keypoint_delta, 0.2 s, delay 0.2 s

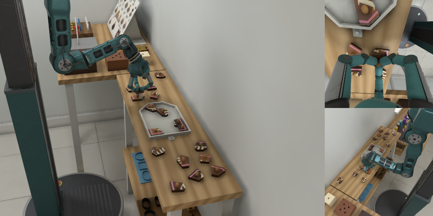R -89 804 1394, -1 100 1, -99 -1 16, 8, tips 0 -13 135, 10 6 135, -10 6 135. Base. Camera 856, 1 54 84, 100 -3 0

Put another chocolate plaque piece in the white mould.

R532503402492500496510501502t500504497i493496495m508495494 B500500500
